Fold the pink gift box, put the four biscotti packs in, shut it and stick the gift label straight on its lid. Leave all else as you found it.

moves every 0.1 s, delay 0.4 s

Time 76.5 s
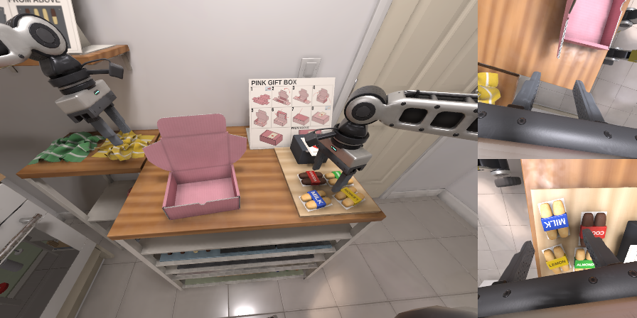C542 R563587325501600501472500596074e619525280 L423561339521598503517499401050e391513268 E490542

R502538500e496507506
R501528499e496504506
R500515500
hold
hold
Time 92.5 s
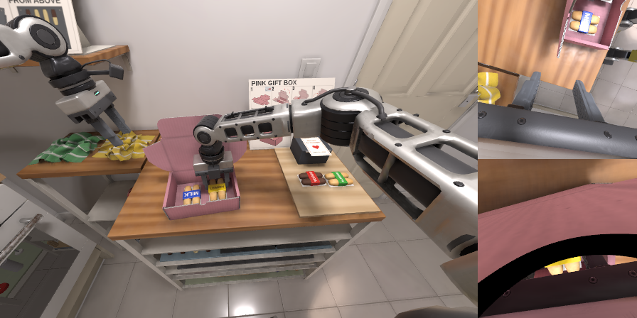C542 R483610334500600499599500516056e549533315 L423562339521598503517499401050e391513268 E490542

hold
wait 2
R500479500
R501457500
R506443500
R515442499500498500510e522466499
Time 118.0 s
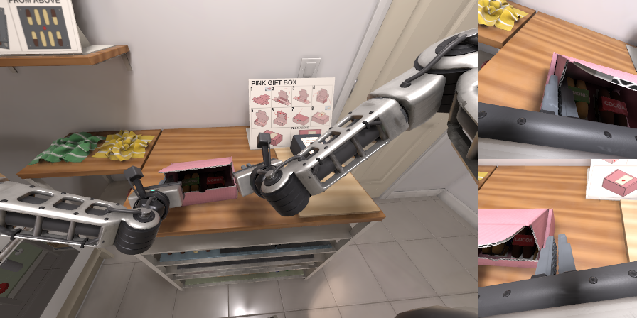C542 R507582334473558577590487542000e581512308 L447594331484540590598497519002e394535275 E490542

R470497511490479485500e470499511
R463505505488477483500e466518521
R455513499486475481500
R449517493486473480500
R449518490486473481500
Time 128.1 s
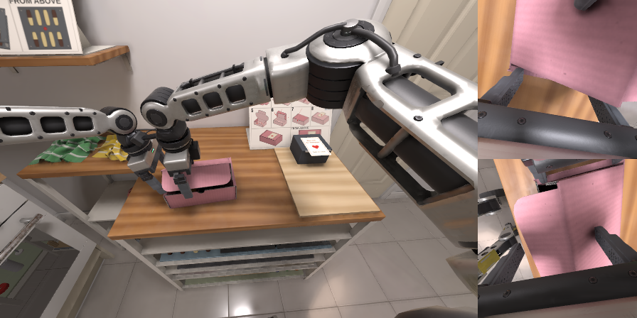C542 R466587325499600508483492598108e535513310 L442599335520598504517500402098e396519276 E490542

R499501502
hold
hold
R499501501
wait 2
R499497502492500499500
R499493503483500497500e492511500
R499492503480500496500
R498492502481500497500
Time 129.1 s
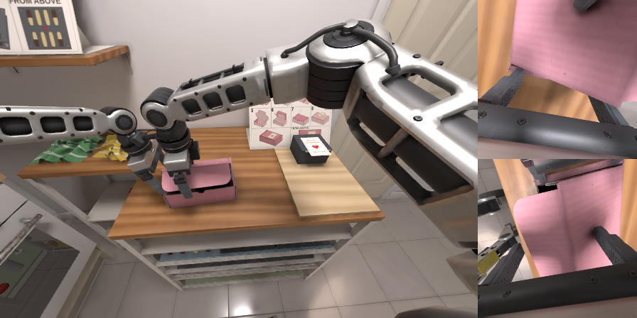C542 R466587325499600508483492598108e535513310 L442599335520598504517500402098e396519276 E490542

R498498506488500498500
R498505511499500499475
R498510511514500502500
R499511509525501504466
R499509505526500505500e515474500
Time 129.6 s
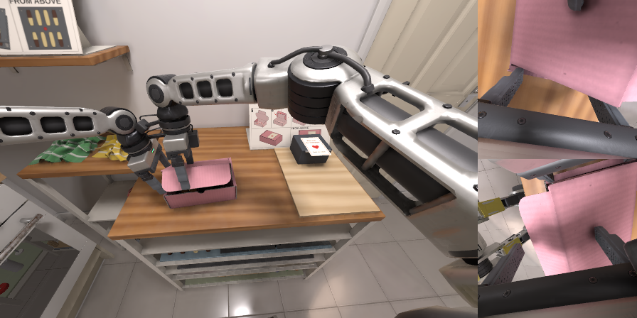C542 R465583326504598480484521596108e530519310 L442599335520598504517500402098e396519276 E490542

R499509505522500504500
R499508505519500503500
R499508505518500503486
R499507506520500503500
R499507506520500503490
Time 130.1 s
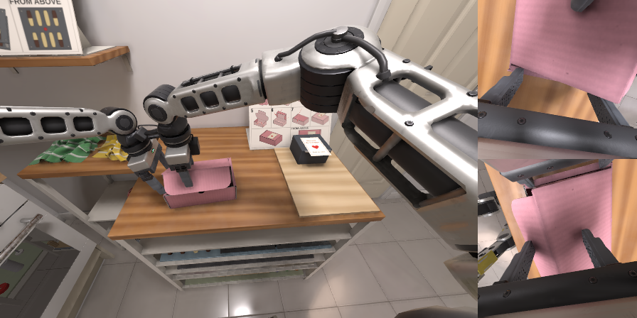C542 R465588330499599511483489598072e533514310 L442599335520598504517500402098e396520276 E490542

R499508503513500502500
R500508501
R500508500
R500508499496500499500
R501508495484500496500
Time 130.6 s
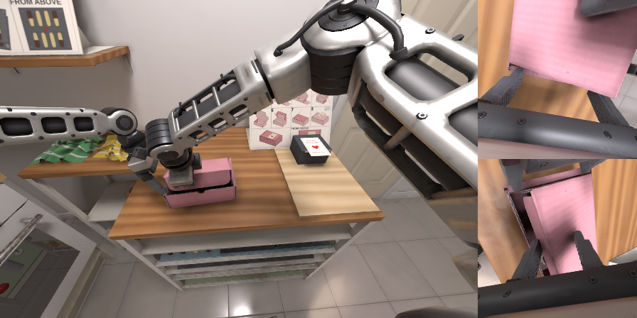C542 R464591331493589544485455588049e532507307 L442599335520598504517500402098e396520276 E490542

R502509491472501494514
R502515490473500496500e503524508
R501518491482500498506e499521505
R500517494491500498500
R500513497496500499500
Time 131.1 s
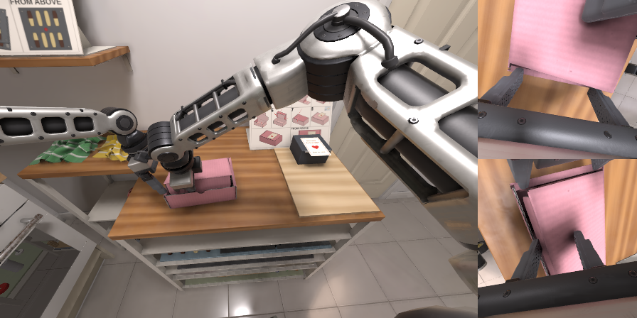C542 R465594329495594532484467593053e531509308 L442599335520598504517500402098e396520276 E490542

R499508498
hold
hold
R505485500500499500500 L495496498501500493500
R514468503502498501460 L495480501502500484460
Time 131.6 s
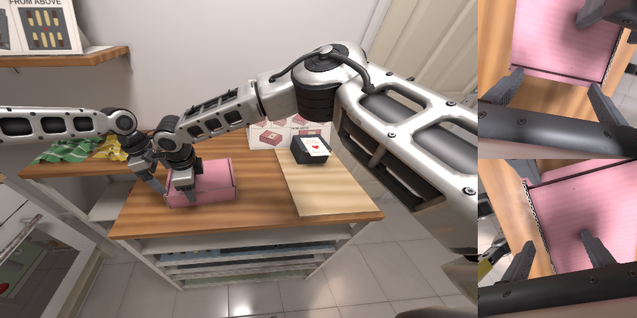C542 R465600326499599511484489598070e532518311 L442599335520598504518500402098e396520276 E490542

R534468512510497504460e543466501 L507470513504500478460
R555481517516495507464e561465499 L522472523505501478460
R566489520518494509500e571472495 L529480527504501480460
R565491519519494509500e573480489 L526486525503500483460
R563490516519494509500 L515493515502499490478
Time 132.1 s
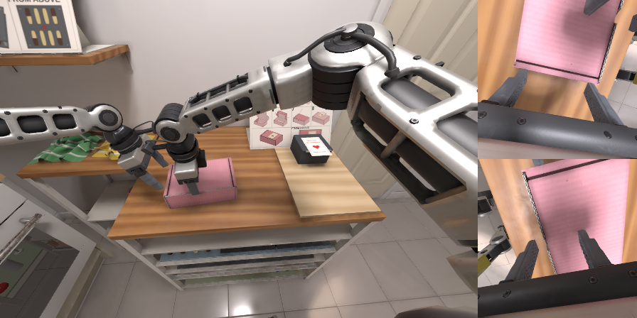C542 R470592327497599515482485597046e537513310 L442593335536593505518499402071e392521271 E490542

R563489516519494508500 L505498505501500496500
R564489517519494508500 L501499500
R564489518519494509500
R563489517519494508500
R562489516518495508500
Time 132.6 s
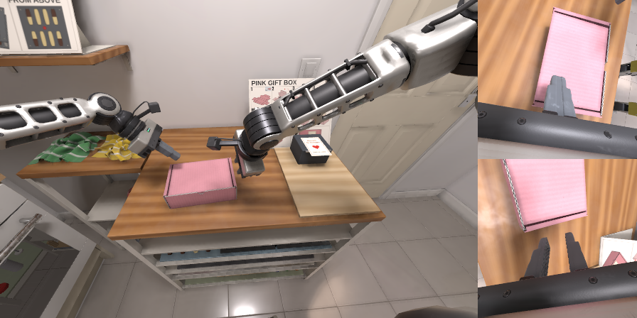C542 R504585337478586547478449583025e574501306 L452585346560579510517499401000e394528275 E490542

R559489515518495508500
R556490514517495508500
R544492511513497506500
R527495507508498503500
R515498504505499501500
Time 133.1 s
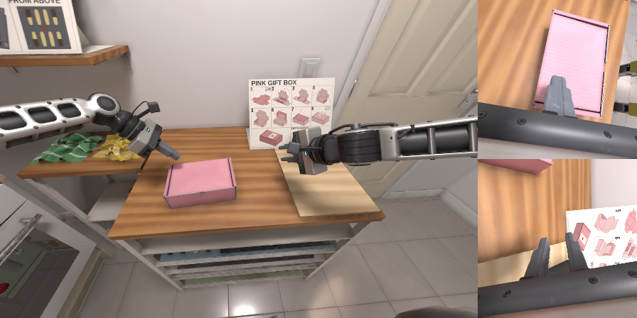C542 R538579346459560569481421558025e617516280 L452585346561579510516500401000e394528274 E490542

R511498503503499501500
R511498502503499502500
R511498503503500502500e502503492
R510498503503500501500e502500494
R510498502503499501500
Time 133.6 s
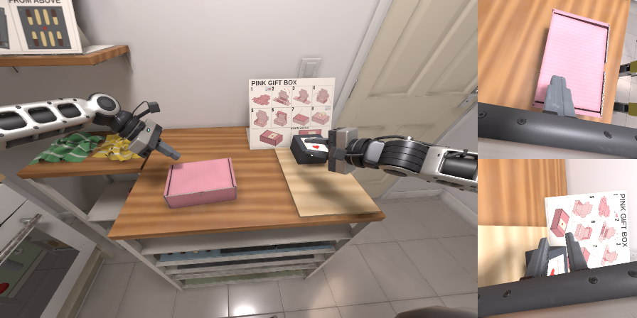C542 R555576350452543576484410541025e628534256 L452585346561579510516500401000e394528274 E490542

R511499502503499501500
R511498503503499502500
R511498502503499502500
R511498502503499501500
R511498503503500501500
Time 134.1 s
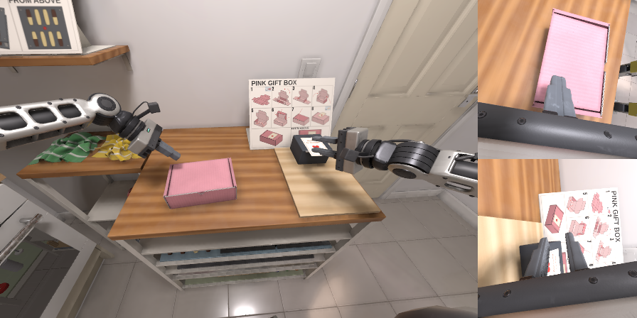C542 R561575351449538577486408536025e629536252 L452585346561579510516500401000e394528274 E490542

R511498504503500501500e501490500
R510498503503500501500
R506500501502499501500
R504500501502498501500
R505501501502498501500
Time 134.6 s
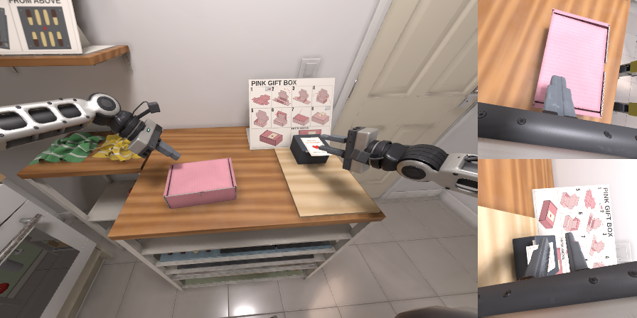C542 R567574353448532579489405530025e629535249 L452585346561579510516500401000e394528274 E490542

R506500501502499501500
R507499501502499501500
R507500501502499501500
R506501501502500501500
R506500502502500501500
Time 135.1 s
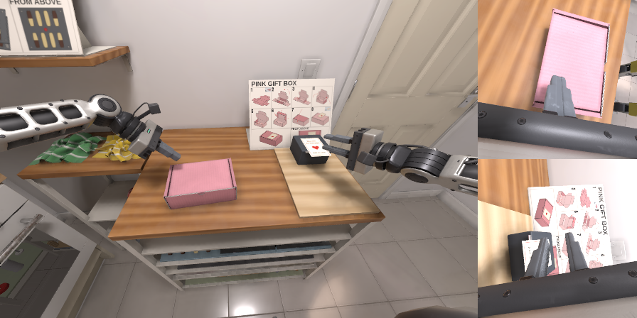C542 R570574353445527579490404526025e630532250 L452586346561579510516499401000e394529274 E490542

R507499502502499501500
R506500501502499501500
R506500501502499501500
R507500502502500501500
R506500502502500501500
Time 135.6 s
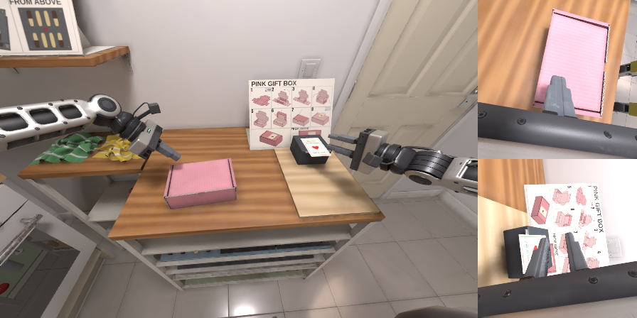C542 R574574354444523580491403522025e630532250 L452586346561579510516500401000e394529275 E490542

R506500501503499501500
R506499501503499501500
R507500502502499501500
R507500502502499501500
R506515501506498503500
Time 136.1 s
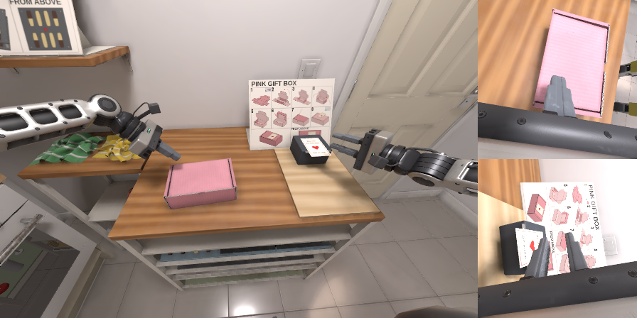C542 R577574355442518580493402517025e630532250 L452586346561579510516500401000e394529275 E490542

R505540501513496506500e494516532
R504551501513497506500
R502546501e489523529
R500529499e494520510
R500514498e499514496
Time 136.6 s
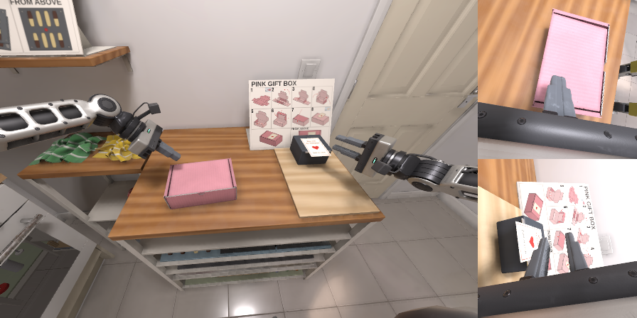C542 R580578356439509579496400509025e629532252 L452586346561579510516500401000e394529275 E490542

hold
hold
R499499502
R495500507
R491500512500499500500
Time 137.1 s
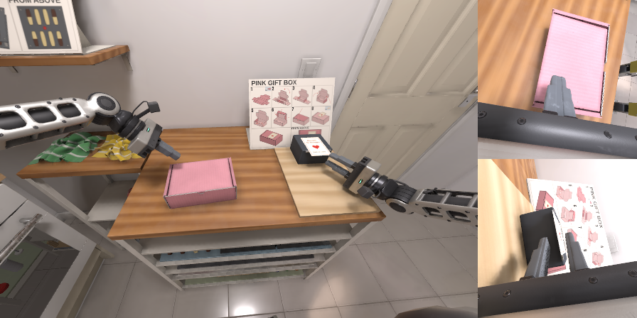C542 R581594356438500578501400500025e626542264 L452585346561579510516500401000e394528274 E490542

R489500514
R490500513
R494500508
hold
hold
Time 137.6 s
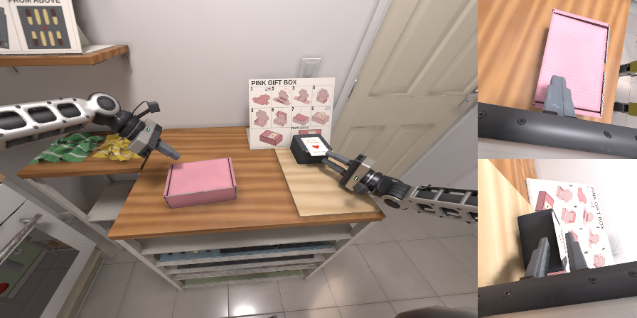C542 R579594359437500578500400500025e625544265 L452585346561579510516500401000e394528274 E490542

R500500500500500500475
hold
hold
hold
hold
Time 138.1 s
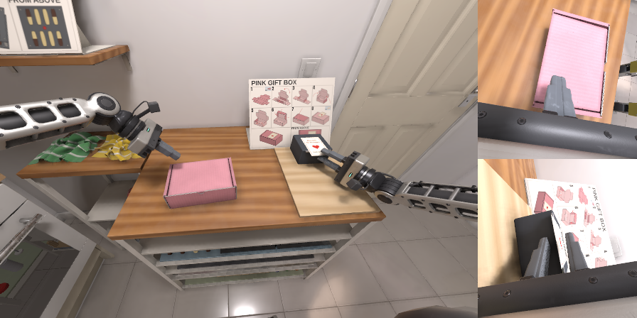C542 R576594362437500578500400500024e624546267 L452585346561579510516500401000e394528274 E490542

hold
hold
R499485499
R495470498
R476468492
R456477486500499500500
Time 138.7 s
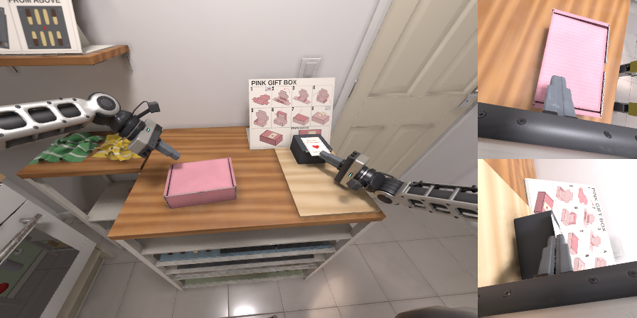C542 R576594362437500578500400500000e624546267 L452585346561579510516500401000e394528274 E490542

R444487483500498500500
R440492482500497500500
R439496480
R439498480500498500500e491516515
R439500481500498500500
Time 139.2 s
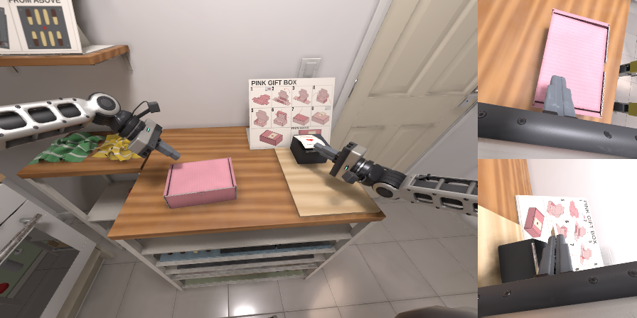C542 R563582358436500577500400500000e626541263 L452585346561579510516500401000e394528274 E490542

R439500482501498499500
R439501481
R439500480500498500500
R439501480500498500500
R439502481
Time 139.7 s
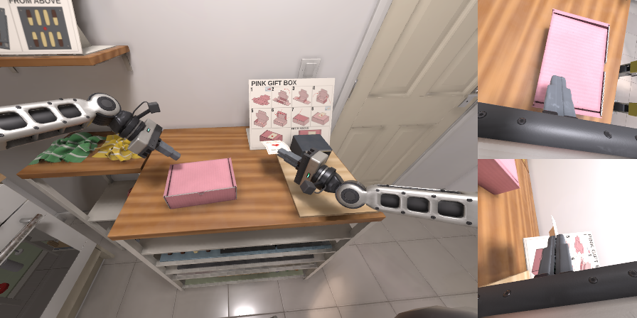C542 R530581348433500575501400501000e622548269 L452585346561579510516500401000e394528274 E490542

R440506482500499499500e457525531
R442510482500498499500e452515534
R449511484e453507532
R460510487500499500500e459503525
R477506492e476501514
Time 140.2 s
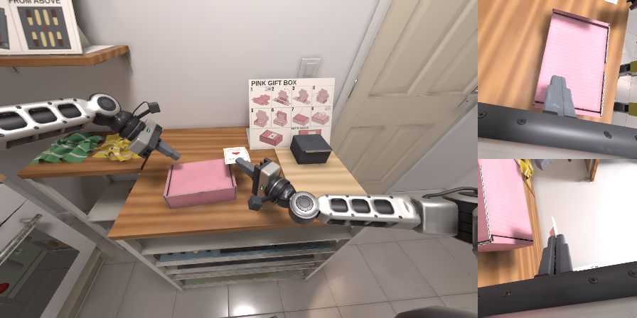C542 R497581337432500573501400501000e606565283 L452585346561579510516500401000e394528274 E490542

hold
hold
hold
hold
hold
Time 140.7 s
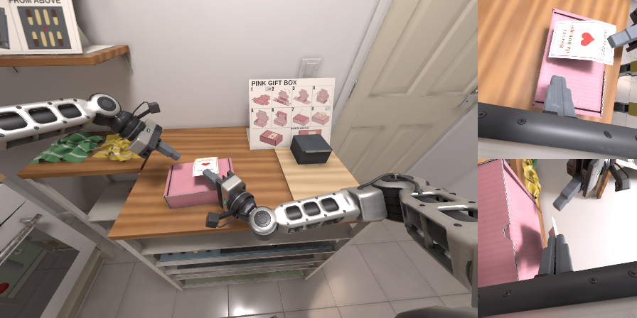C542 R476586330430500572500400500000e585570297 L452585346561579510516500401000e394528274 E490542

R501499500
hold
hold
hold
R500508499500499500500 L514504503
R500517499500498500500 L528507506e515499514
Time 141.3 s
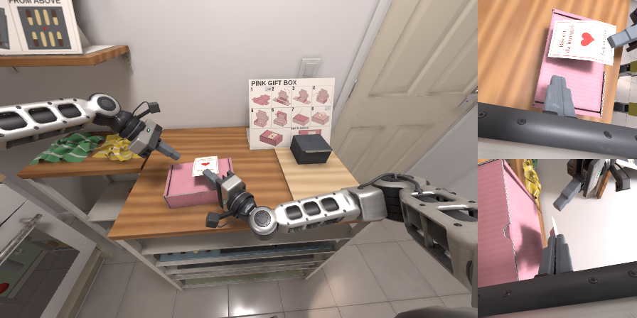C542 R476586331430500572500400501000e585570297 L452585346561579510516500401000e394528274 E490542

R501520500 L536509508
R500517500 L535509509500499500500
R499511500 L531515507
R500504500 L525521505
L517522503
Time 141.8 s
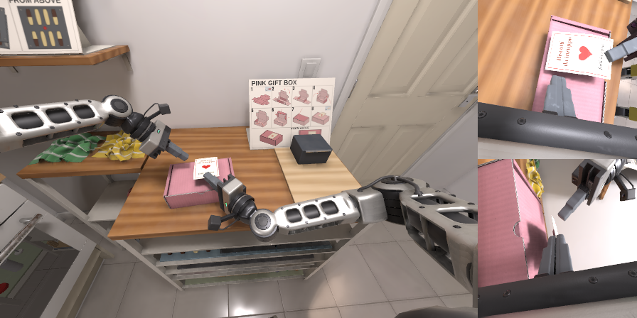C542 R477590330429500570500400500000e585571296 L460587348561579509516499401000e397528277 E490542

L510518502
L504510501
hold
L501505500
hold
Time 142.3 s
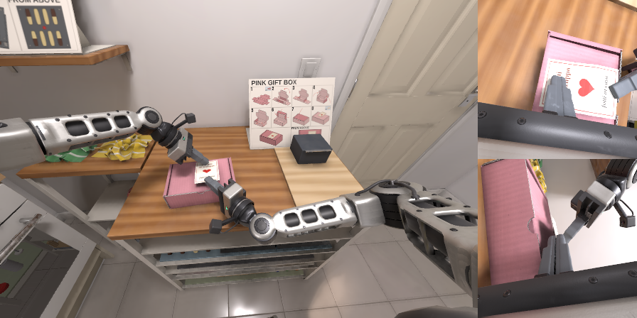C542 R477593330429500570500400501000e585573295 L474596351561579510517499401000e406533284 E490542

hold
R499498499
R499497499500499500513
R499496499
R501497497
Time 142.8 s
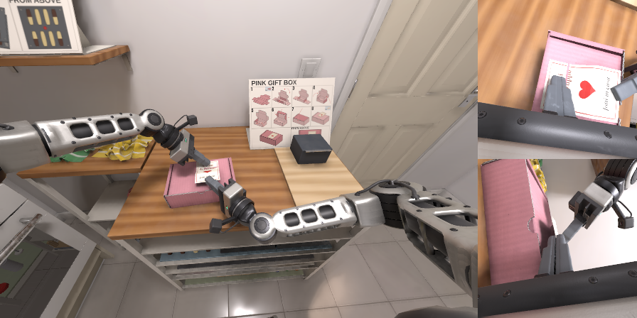C542 R477594331429500571500400501000e585573295 L474597351561579510517499401000e407534285 E490542

R510497490
R520495482
R522486479
R520475481 L501503499
R517470485 L501496499e500493500
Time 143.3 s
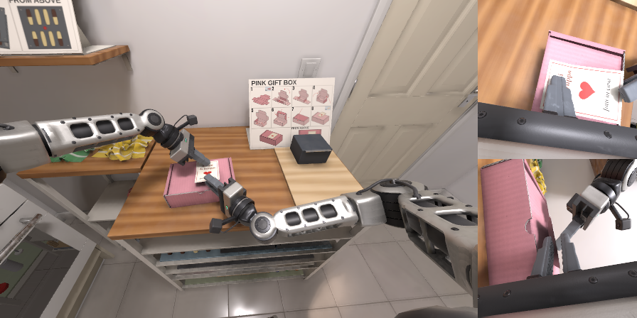C542 R477592330429500570500400501013e585572296 L474597351561578510517500402000e407534285 E490542

R514472488 L501488497500500500540e497488499
R508483492 L503484484e489485493
R502494497 L504489470e481485487
L505497466
L505504470
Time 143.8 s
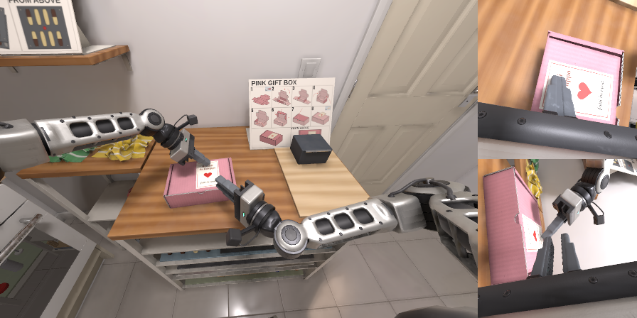C542 R488582319429501570500400501013e596568291 L475596351561579510517499401000e407534285 E490542

L503510482
L501512494
L500513499
L500511500
L500506501
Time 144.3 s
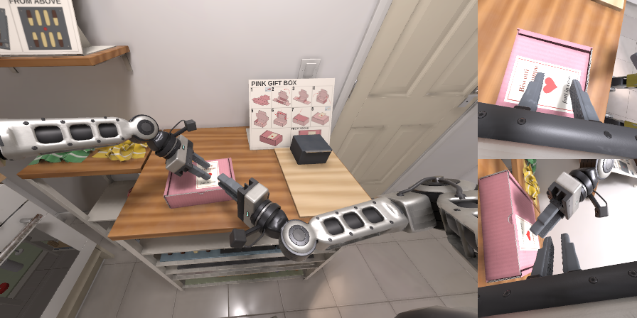C542 R489579318429500570500400501013e598566291 L477594337561579511517500402040e399528279 E490542

hold
hold
hold
L500505500499500501500
R502495501500500500540 L497495500
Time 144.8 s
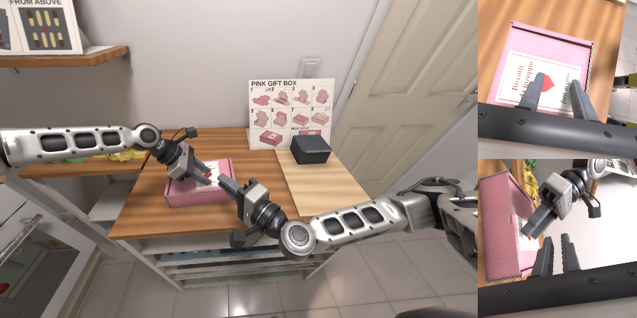C542 R489579318429500570500400501013e598566291 L477598336561578511517500402040e399530279 E490542

R507488502500500500540 L491477499e494485494
R510482502500500500539e511484501 L482462498500500500530e487479487
R512480501e511478503 L471460494e481481480
R511481502e511478502 L463465493e479486476
R511482503e511479500 L459469493e479491475
R509485502e508484499 L461473493e481494477
Re504492500 L465478494e485495480
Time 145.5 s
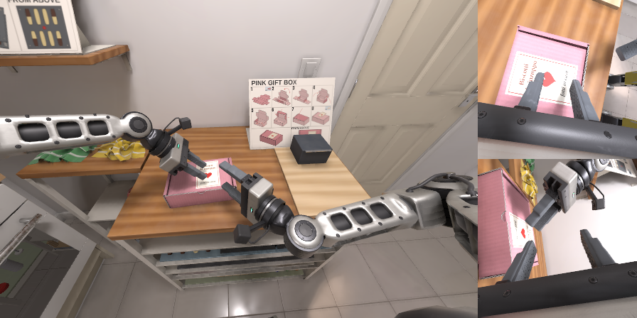C542 R492574319429500570500400501070e601562291 L473589335560579511517500402040e396525276 E490542

L475485496
L489493499
hold
hold
hold
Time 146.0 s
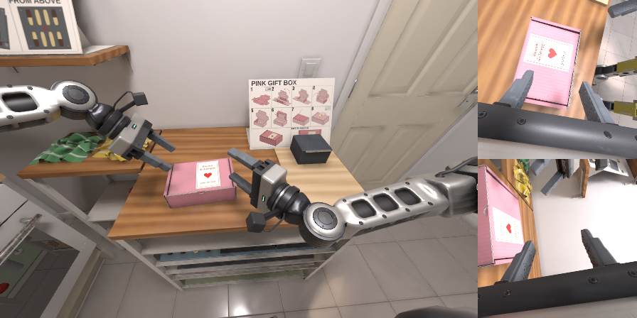C542 R496566319429501570500400501070e606552291 L453573332561579511517500402070e385520263 E490542

hold
hold
hold
hold
hold
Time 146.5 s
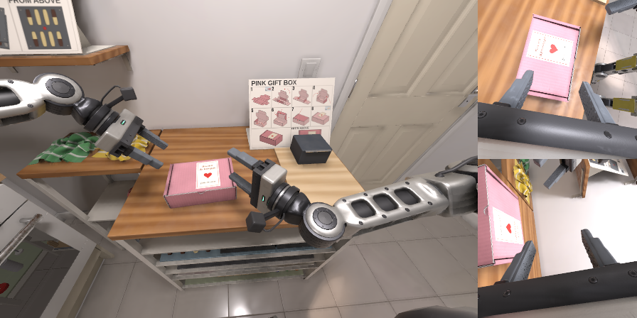C542 R496566319429500570500400501070e606552291 L450571331561579511517500402070e384519262 E490542

hold
hold
hold
hold
hold
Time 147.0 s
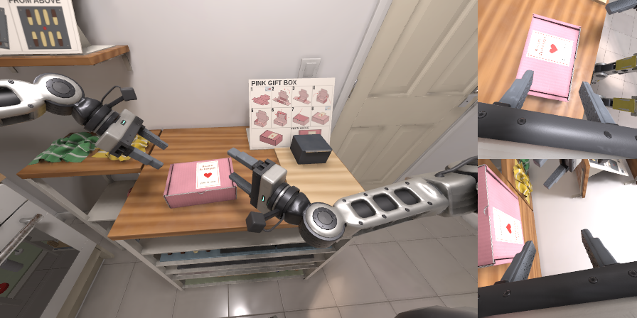C542 R496566319429500570500400501070e606552291 L450571331561579511517500402070e384519262 E490542

done
